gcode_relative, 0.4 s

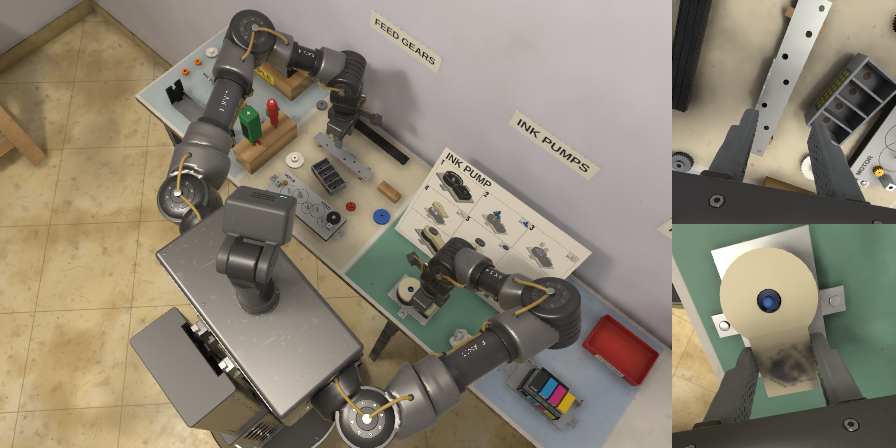R 418 -148 51, 1 0 -100, 99 13 1, 43. L 546 329 122, 1 0 -100, -96 -29 -1, 42. Base. Camera -26 -244 1385, 28 28 -92, 76 -65 3

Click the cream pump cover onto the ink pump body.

T1 G91 G1 X-0.5 Y0.2 Z-15.3 A0.0 B0.0 C0.0 S33.0
